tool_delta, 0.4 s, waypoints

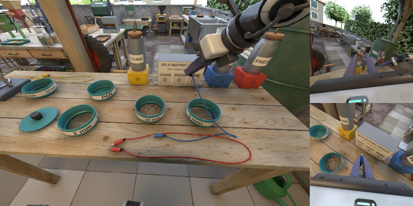R 132 197 376, -26 77 58, 91 0 41, 12. L -351 -30 316, 68 10 73, 70 -41 -59, 30. Base. Camera 1217, 0 70 72, 100 0 0

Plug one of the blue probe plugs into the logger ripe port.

R488578542471501534489 L500500500500500500500
